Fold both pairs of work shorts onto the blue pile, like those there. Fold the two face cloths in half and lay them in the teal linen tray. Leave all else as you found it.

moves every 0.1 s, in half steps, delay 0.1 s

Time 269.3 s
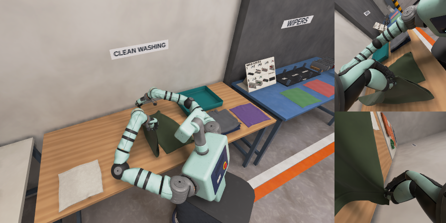C541 R438722527470588537408483465000t513535603i518547605m504545604e542702508 L476697434500600500436500423000t513464603i519454605m503454605e439692360

R476496483 L477498485 B493487500
R479496484 L477496485 B493488500
R480494485 L477496485 B493488501
R479494484 L479498487 B493489501
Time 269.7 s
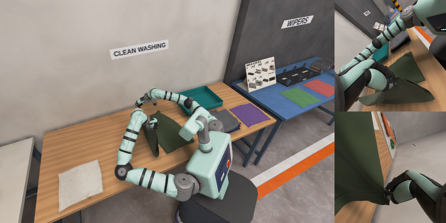C541 R438722527470588537408483465000t513535603i518547605m504545604e542702508 L476697434500600500436500423000t513464603i519454605m503454605e443693360

R480496485 L479496487 B494489500
R481498487 L481496487 B494490500
R483498488 L483498488 B494490500
R484496487 L484496487 B495491500
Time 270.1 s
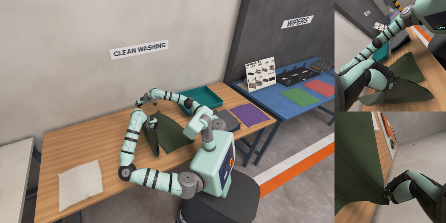C541 R437722527470588537408483464000t513535603i518547605m504545604e542702507 L476697434500600500436500423000t513464603i519454605m503454605e448693359

R487494487 L485496489 B496492500
R487496490 L484498490 B496492500
R487498490 L485498491 B496492500
R490496490 L491496492 B496493500
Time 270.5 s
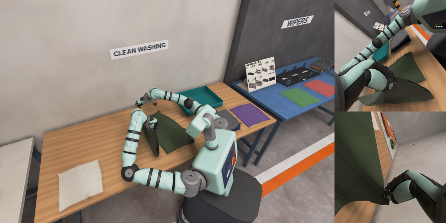C541 R437722527470588537408483464000t513535603i518547605m504545604e542702507 L476697434500600500436500423000t513464603i519454605m503454605e451694358

R492494491 L492496491 B496494500
R495494491 L491496492 B497495500
R495496491 L492496494 B498496500
R495498494 L493498495 B498497500
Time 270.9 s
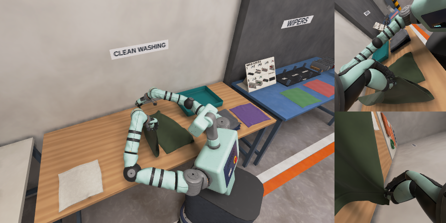C541 R438721527470588537408483464000t513535603i518547605m504545604e542701506 L476697434500600500436500423000t513464603i519454605m503454605e454694358

R496498495 L496498495 B498497500
R499496496 L499496496 B498497500
R502494496 L500496497
hold
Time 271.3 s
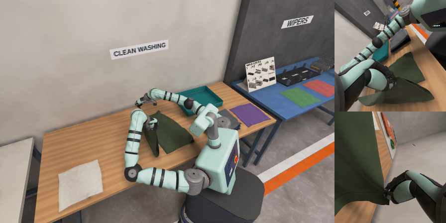C541 R437722527470588537408483464000t513535603i518547605m504545604e542701505 L476697434500600500436500423000t513464603i519454605m503454605e455694358

hold
hold
hold
hold
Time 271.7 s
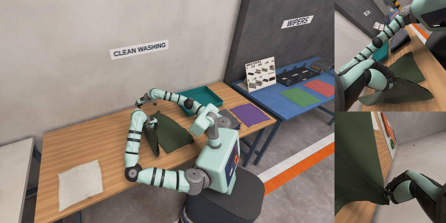C541 R437722527470588537408483464000t513535603i518547605m504545604e542701505 L476697434500600500436500423000t513464603i519454605m503454605e455694358

hold
hold
L502498499
hold
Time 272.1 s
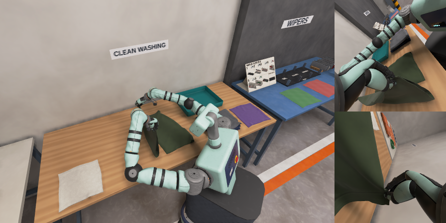C541 R438721527470588537408483464000t513535603i518547605m504545604e542701505 L476697434500600500436500423000t513464603i519454605m503454605e455694358

hold
hold
hold
hold
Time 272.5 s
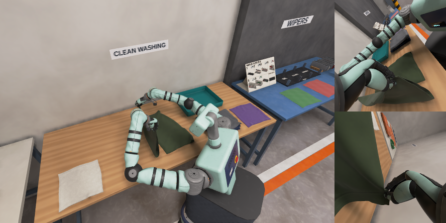C541 R437721527470588537408483464000t513535603i518547605m504545604e542701505 L476697434500600500436500423000t513464603i519454605m503454605e455694358

hold
hold
hold
hold
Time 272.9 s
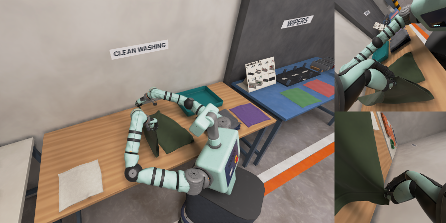C541 R437721527470588537408483464000t513535603i518547605m504545604e542701505 L476697434500600500436500423000t513464603i519454605m503454605e455694358

hold
hold
hold
hold
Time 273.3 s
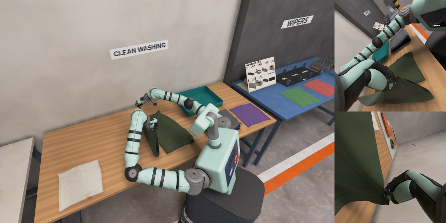C541 R437721527470588537408483464000t513535603i518547605m504545604e542701505 L476697434500600500436500423000t513464603i519454605m503454605e455694358

hold
hold
R513498503496500501500 L523494509500500503500
R522500508491502502500 L543494521498500507500
R527500511491502502500 L553492526496498508500
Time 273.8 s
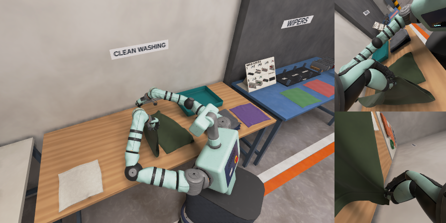C541 R439722527470588535408482465000t513535603i518547605m504545604e542701506 L479697435499600499436499423000t513464603i519454605m503454605e456694359

R527500511491502502500 L553494526498498507500
R525500511491502502500 L550498526497500505500
R525504511490502503500 L549504525497500505500t502487494i498511496m501504498
R527508511490502503500 L547516523498500507500t501488495i498510496m501503498
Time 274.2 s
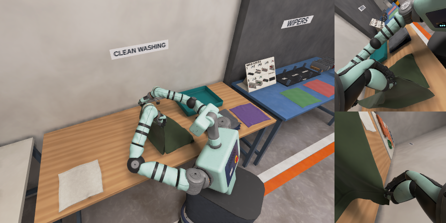C541 R444723530469590530408479468000t513535603i518547605m504545604e547703510 L490697442493600496437493423000t513464603i519454605m503454605e458690367

R529512513488500502500 L549526522496500508500
R529516513487500500500 L549532522496498508500t502486494m500504498
R530518514487502500500 L547538523498498507500t503483493i499513495m500505498
R530520514488502502500 L547540523498500507500t503480491i499515494m500506498
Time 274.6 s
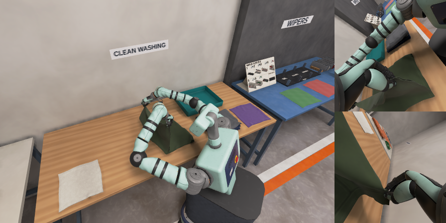C541 R449727533468592522408475471000t513535603i518547605m504545604e553706514 L500704447487599493438486423000t512464603i518454605m504454604e460689375

R530518511487502503500 L548540520496500508500t504478489i499517492m500507497
R531518513486502501500 L548540520496498508500t504474486i498519490m501508496
R530518514487502500500 L547538523498498507500t504472484i498521489m501509495e518518544
R529520513488502502500 L546540522498500507500
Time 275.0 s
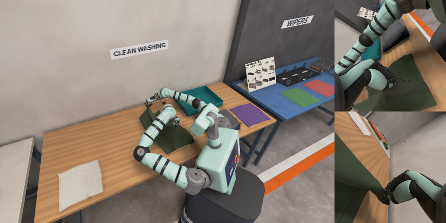C541 R456732537467594513408471475000t513535603i518547605m504545604e559711517 L510713453481598489440480423000t512464604i517454605m504454605e463690384

R527520511488502502500 L546542519496500508500
R527520511487502500500 L544542518496498508500
R526520512487500500500 L544542518498498507500
R525522511488500502500 L544544518498500507500
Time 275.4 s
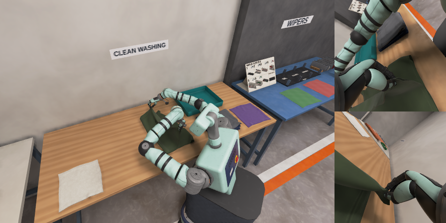C541 R462737540466594504407468480000t513535603i518547605m504545604e565714519 L520723458476596486442474423000t512463603i518454605m504454605e468692393

R525522511490502500500 L541544518498500507500
R525522511489502499500 L541544518498500507500
R525522511487500500500 L540544517499500508500
R525520511490500500500 L538542515499498508500
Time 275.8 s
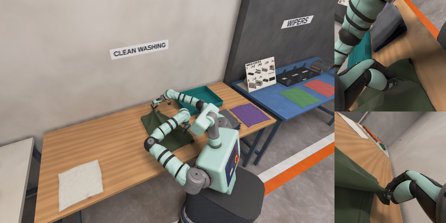C541 R467743543466594496407466483000t513535603i518547605m504545604e568718520 L529734463470594483444469424000t512463603i518454605m504454605e475695402

R522518508490500500500 L534536513498498507500e528524531
R514510504 L522520508e519520520
R504500499 Lt504475487i498519491m500508496
Lt503482492i499514494m500506498
